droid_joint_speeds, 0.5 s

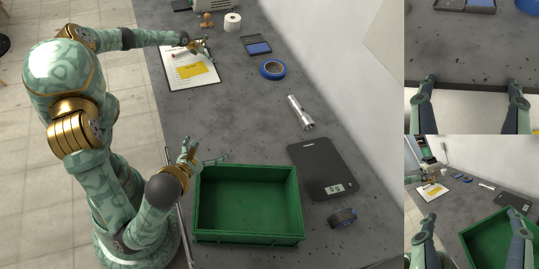R joints 16 39 43 131 97 -97 77, 311 -259 1199, 66 65 -37, 71 -71 0, 83, tips 0 -50 96, 0 49 97. L joints 40 49 -42 51 77 -25 71, 530 417 890, 77 0 -64, 0 -100 0, 83, tips 0 50 96, 0 -49 97. Torso joints 456. Camera 205 -618 1762, 15 57 -81, 97 -26 0

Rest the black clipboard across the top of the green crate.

[0.00, 0.00, 0.00, 0.00, 0.00, 0.00, 0.00, 0.00, 0.000, 0.000, 0.000, 0.000, 0.000, 0.000, -0.40, 0.40, -0.03, 0.64, -0.37, 0.18, 0.72, 0.00, 0.000, 0.000, 0.000, 0.000, 0.000, 0.000, 0.000]
